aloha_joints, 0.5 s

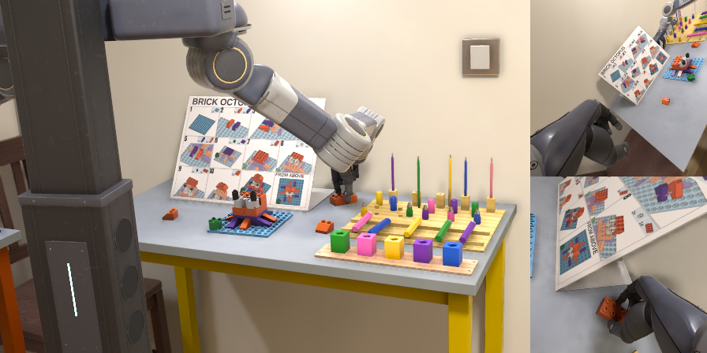R joints 50 53 -67 51 76 -56 -52, 602 -328 21, 0 0 -100, 80 60 0, 14, tips 15 26 124, 16 67 126, 6 43 66, -10 40 59, -21 40 53. L joints 82 70 -54 111 90 -93 -13, 402 319 312, 0 0 -100, -82 57 -1, 12, tips 15 -28 124, 16 -67 126, 6 -43 74, -10 -40 66, -21 -39 59. Torso joints 601. Base. Camera -1179 -675 600, 92 29 -27, 28 -96 -7
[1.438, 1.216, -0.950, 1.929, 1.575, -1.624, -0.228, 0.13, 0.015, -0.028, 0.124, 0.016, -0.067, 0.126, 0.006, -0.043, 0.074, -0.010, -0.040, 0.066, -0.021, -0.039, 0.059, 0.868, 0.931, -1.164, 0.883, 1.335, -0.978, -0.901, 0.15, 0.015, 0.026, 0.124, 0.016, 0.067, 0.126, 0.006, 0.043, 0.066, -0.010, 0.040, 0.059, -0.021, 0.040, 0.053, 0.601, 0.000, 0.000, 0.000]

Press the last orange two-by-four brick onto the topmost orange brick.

[1.438, 1.216, -0.950, 1.929, 1.575, -1.624, -0.228, 0.13, 0.015, -0.028, 0.124, 0.015, -0.066, 0.126, 0.007, -0.043, 0.074, -0.010, -0.040, 0.066, -0.021, -0.040, 0.059, 0.892, 0.959, -1.158, 0.951, 1.317, -1.028, -0.841, 0.00, 0.017, 0.045, 0.120, 0.018, 0.049, 0.120, 0.006, 0.044, 0.063, -0.011, 0.042, 0.056, -0.021, 0.041, 0.051, 0.601, 0.000, 0.000, 0.000]
